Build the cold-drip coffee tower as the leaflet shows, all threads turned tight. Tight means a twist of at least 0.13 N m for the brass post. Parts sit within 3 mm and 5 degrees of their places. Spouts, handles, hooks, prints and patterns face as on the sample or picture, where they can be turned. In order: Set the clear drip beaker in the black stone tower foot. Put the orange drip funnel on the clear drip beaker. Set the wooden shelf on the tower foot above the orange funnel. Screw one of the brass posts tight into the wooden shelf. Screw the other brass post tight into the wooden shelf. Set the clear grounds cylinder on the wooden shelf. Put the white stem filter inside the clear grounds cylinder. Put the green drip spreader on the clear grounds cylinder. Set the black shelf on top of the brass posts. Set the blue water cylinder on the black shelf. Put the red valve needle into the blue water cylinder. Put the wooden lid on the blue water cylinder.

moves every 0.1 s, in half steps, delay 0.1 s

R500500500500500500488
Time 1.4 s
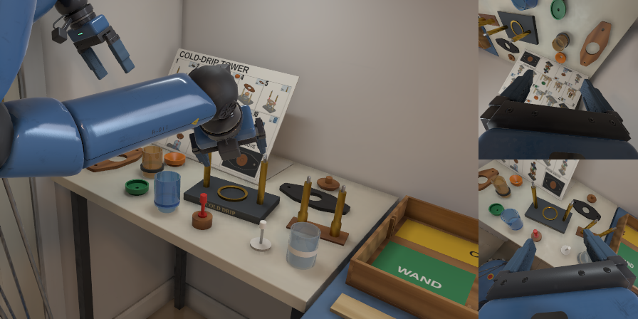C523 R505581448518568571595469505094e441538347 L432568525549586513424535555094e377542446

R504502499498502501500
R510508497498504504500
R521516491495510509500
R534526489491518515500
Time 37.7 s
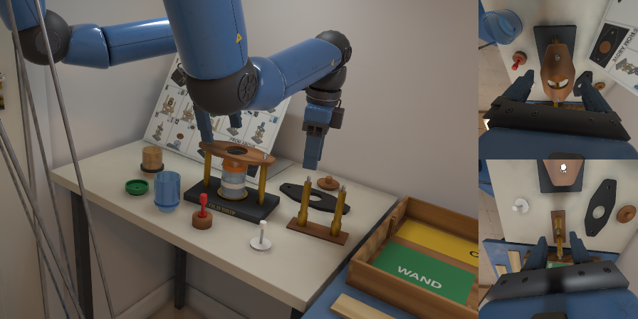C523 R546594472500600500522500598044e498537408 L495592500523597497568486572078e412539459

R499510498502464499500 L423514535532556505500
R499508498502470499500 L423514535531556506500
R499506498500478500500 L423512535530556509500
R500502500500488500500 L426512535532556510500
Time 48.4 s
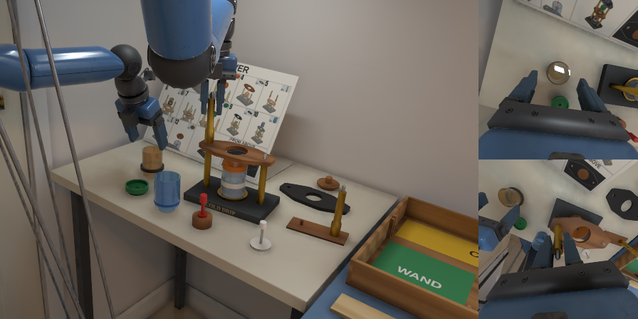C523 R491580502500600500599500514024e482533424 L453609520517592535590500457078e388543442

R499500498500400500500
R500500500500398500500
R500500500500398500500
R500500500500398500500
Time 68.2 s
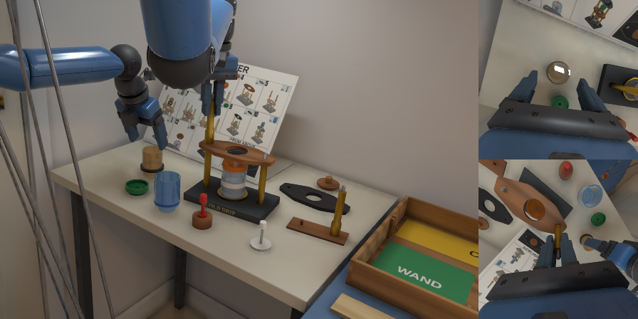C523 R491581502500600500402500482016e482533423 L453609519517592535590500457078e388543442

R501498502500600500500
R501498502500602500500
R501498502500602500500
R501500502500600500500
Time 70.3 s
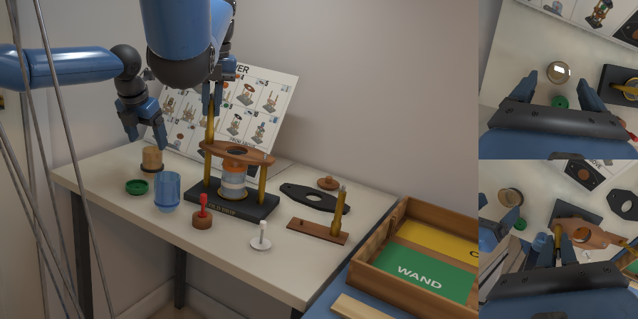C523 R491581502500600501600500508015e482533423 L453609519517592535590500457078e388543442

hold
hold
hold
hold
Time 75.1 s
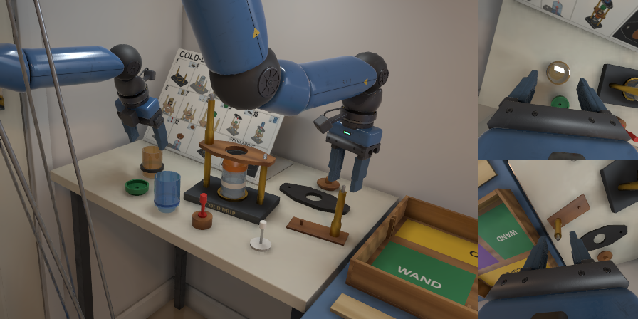C523 R563602464500600500434500575045e506534409 L453609520517592535590500457078e388543442

R500542500
R500530500
R500518500
R500508500
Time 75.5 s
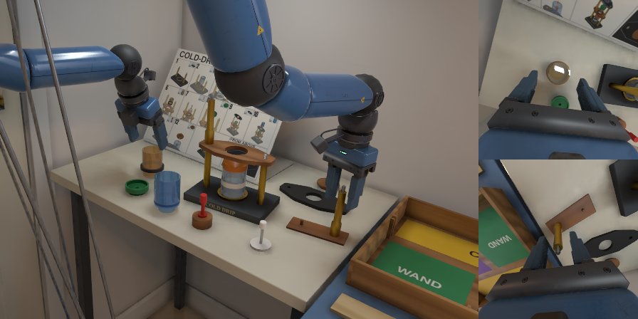C523 R563612464500600500434500575045e507533411 L453609520517592535590500457078e388543442

R499502498
hold
R500500500500500500460
R500500500500500500460
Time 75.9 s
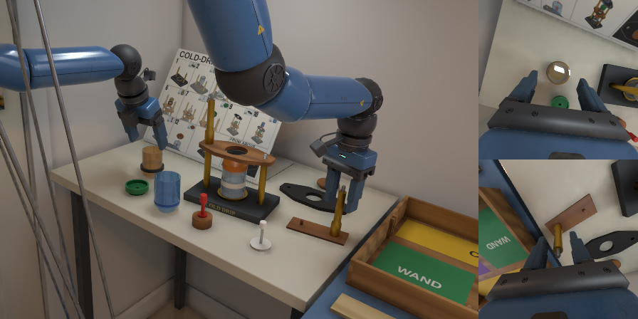C523 R563613464500600500434500575045e507533410 L453609520517592535590500457078e388543442

R500500500500500500460
hold
hold
R500498500500500500469
hold
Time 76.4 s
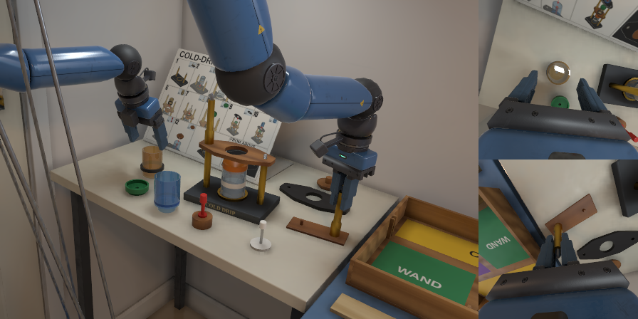C523 R563613464500600500434500575016e508533411 L453609520517592535590500457078e388543442

hold
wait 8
R500488500
R500474500500498500500
R499454498500492500500
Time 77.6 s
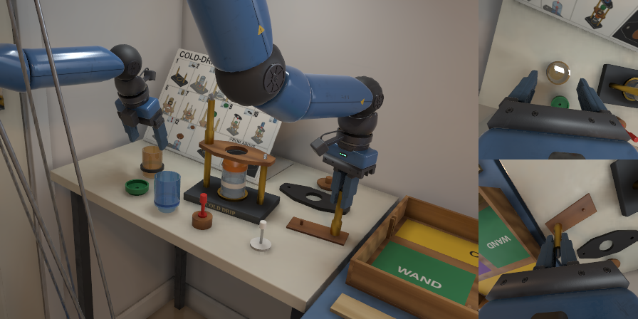C523 R563610464500600500433500574016e507534410 L453609520517592535590500457078e388543442

R496438501500484500500
R485432510500472500500
R470434517500462500500
R452444527502452499500
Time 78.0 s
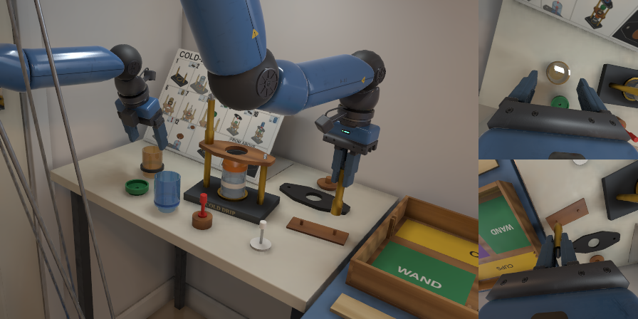C523 R560597466500600500420500559016e504535409 L453609520517592535590500457078e388543442

R441454535502444499500
R434458539502440499500
R434456539502440499500
R434456539502440499500
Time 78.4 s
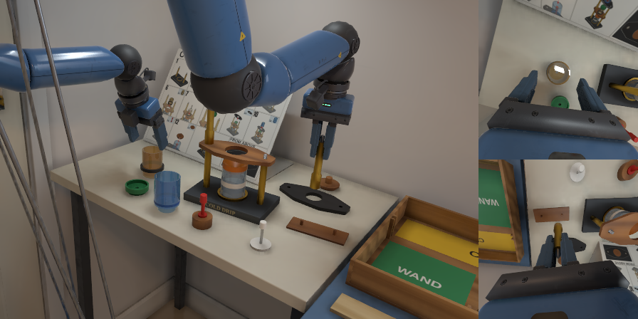C523 R546587474501600502402501519016e498537409 L453609520517592535590500457078e388543442

R434456539502440499500
R434456539502442499500
R434458539502442499500
R437460536500444497500
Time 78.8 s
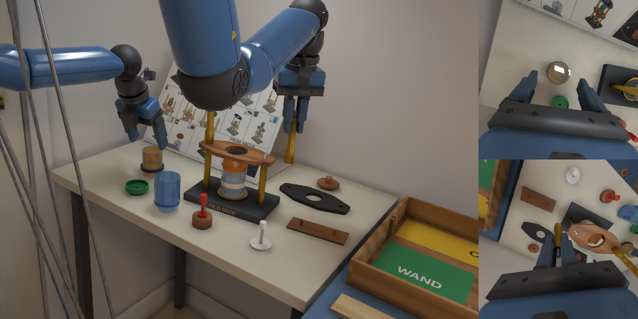C523 R532577483502600504403502474016e494537412 L453609520517592535590500457078e388543442

R444464533500450497500
R456478526500460500500
R468496518497472503500
R484510508494484502500
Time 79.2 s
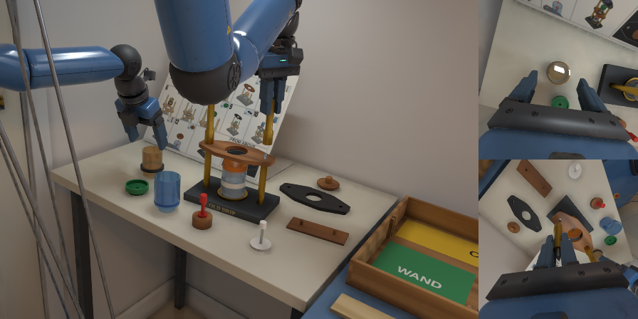C523 R522573489501600503416503446016e492536416 L453609520517592535590500457078e388543442

R493516501494494502500
R499512498
hold
hold
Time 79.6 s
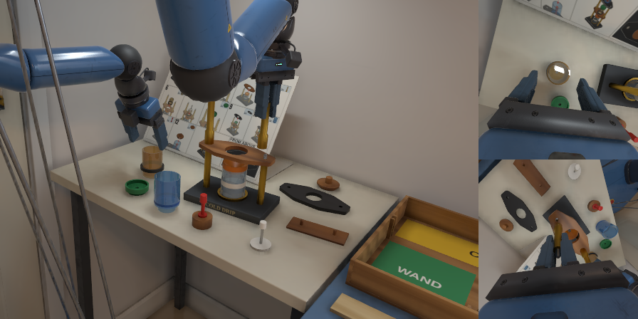C523 R521576489500600500418500443016e492535417 L453609520517592535590500457078e388543442

hold
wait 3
R502500496
R506500492
R508502488
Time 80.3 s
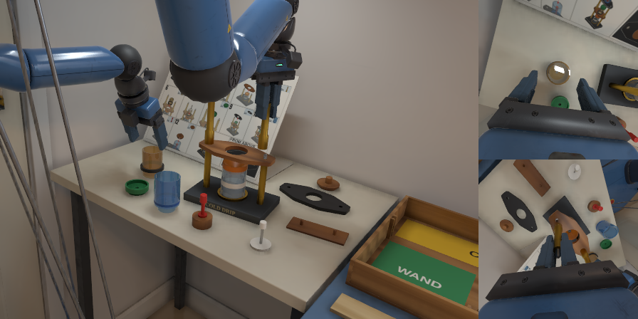C523 R521576488500600500417500444016e492535416 L453609520517592535590500457078e388543442

R508504488
R506504492
R503504495
R500508497
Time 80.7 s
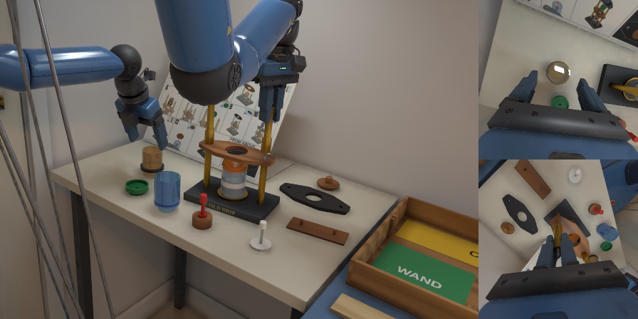C523 R523577486500600500417500444016e492536415 L453609520517592535590500457078e388543442

R500512500
R500512500
R500510500
hold
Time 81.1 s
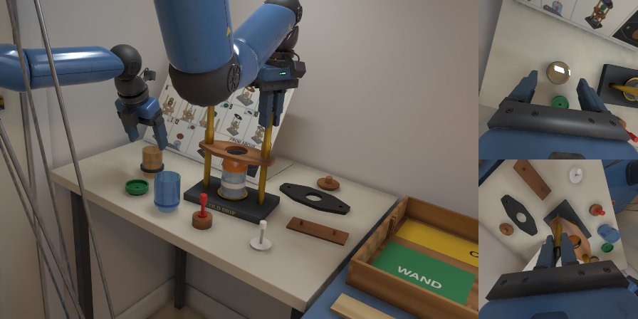C523 R523580486500600500417500444016e492536414 L453609520517592535590500457078e388543442

hold
R500502500500544500500
R500502500500588500500
R499502498500604500500
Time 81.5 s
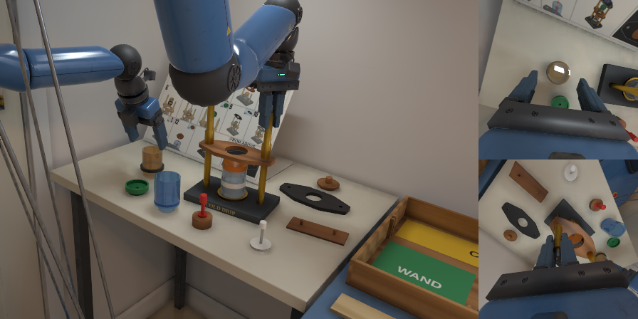C523 R523580486500600500404500472016e492536414 L453609520517592535590500457078e388543442

R499502498500606500500
R499502498500606500500
R499502498500604500500
R497502500500604500500
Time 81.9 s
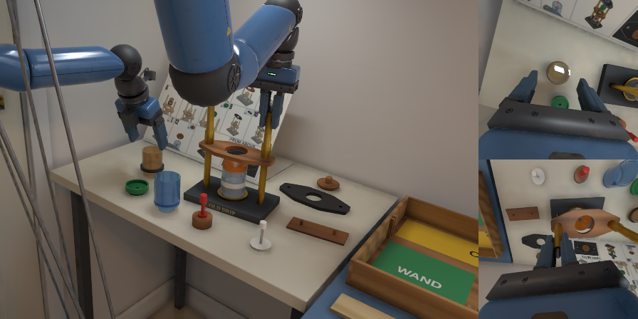C523 R523580486500600500409500540016e492536414 L453609520517592535590500457078e388543442

R497502500500606500500
R497502500500606500500
R497502500500606500500
R497502500500604500500
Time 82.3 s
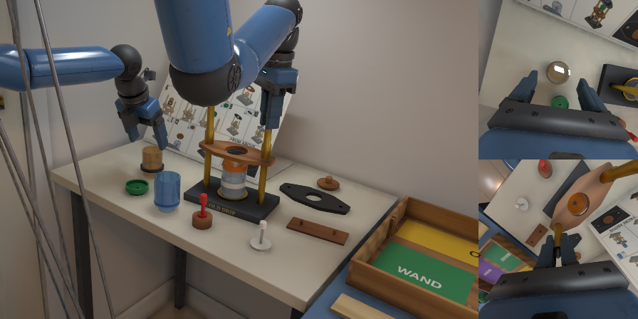C523 R523580486500600500474500597016e492536414 L453609519517592535590500457078e388543442

R497502500500604500500
R497502500500606500500
R497502500500606500500
R497502500500604500500
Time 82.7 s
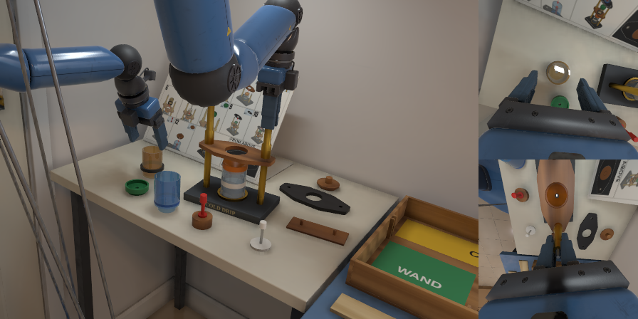C523 R523580486500600500542500591016e492536414 L453609519517592535590500457078e388543442

R497502503500604500500
R497502503500606500500
R497502503500606500500
R498502501500604500500
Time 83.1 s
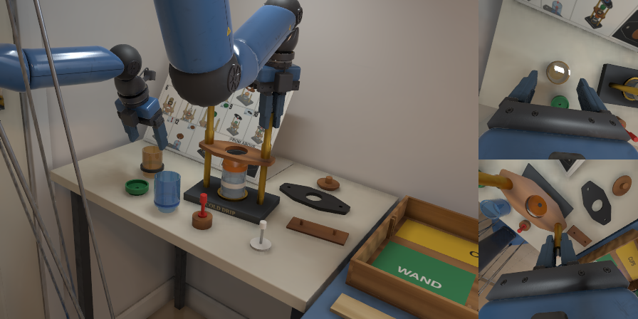C523 R523580486500600500594500534016e492536414 L453609519517592535590500457078e388543442

R498502501500598500510
R498502501500562500508
R498502501500522500500
R498502501
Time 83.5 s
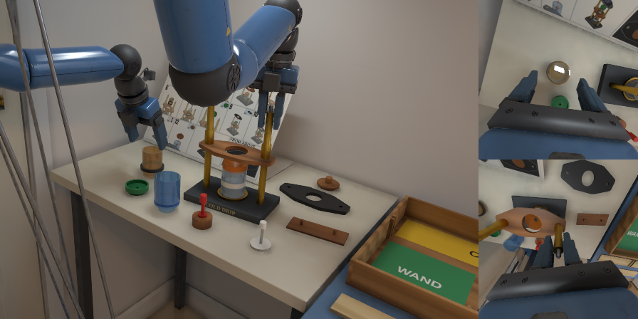C523 R523581486500600500598500478026e492536414 L453609520517592535590500457078e388543442

R500500500500492500500
R500498500500456500500
R500498500500416500500
R500500500500396500500
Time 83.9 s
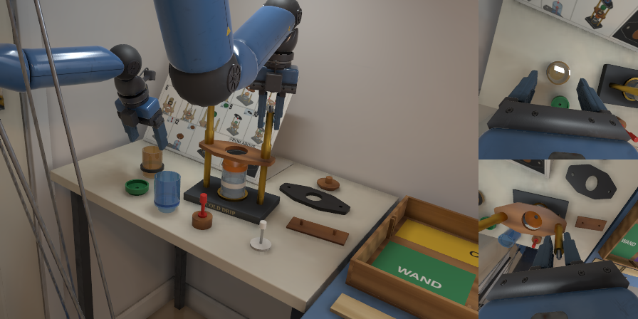C523 R523581486500600500600500501024e492536414 L453609520517592535590500457078e388543442

R500500500500394500500
R500500500500394500500
R500498500500394500500
R500498500500394500500
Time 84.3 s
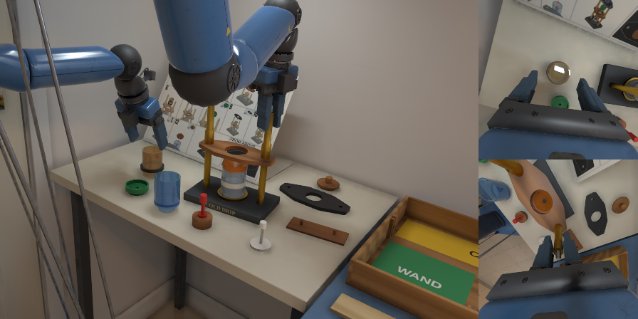C523 R523581486500600500561500579024e492536414 L453609520517592535590500457078e388543442

R499500498500394500500
R499500498500394500500
R500498500500394500500
R500498500498394501500
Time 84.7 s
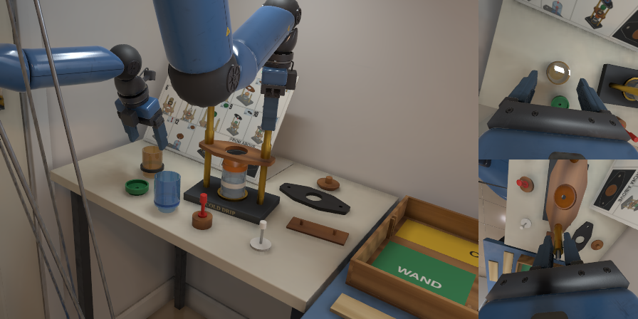C523 R523580486500600500486500599024e491536414 L453609520517592535590500457078e388543442

R500500500498394501500
R500500500500394500500
R500500500500394500500
R500498500500394500500
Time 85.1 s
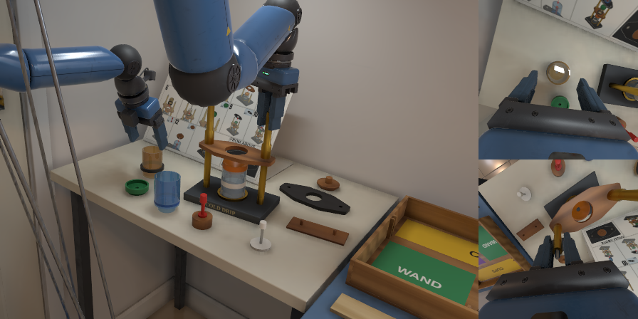C523 R523581486500600500419500559024e492536414 L453609520517592535590500457078e388543442

R500498500500392500500
R500500500500392500500
R500500500500394500500
R500500500500394500500
